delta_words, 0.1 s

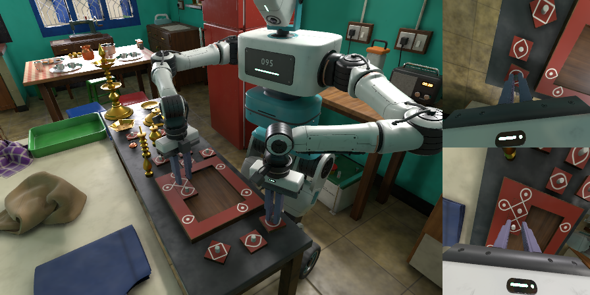R -153 569 697, 0 100 0, 74 0 67, 30. L 118 585 529, 0 100 0, -84 0 54, 12. Base. Camera 634, -3 55 84, 100 5 0

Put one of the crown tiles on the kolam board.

R left 18 up 15 away 45 tipaway 0 L left 43 up 10 away 19 ccw 2 close 3 B500500500
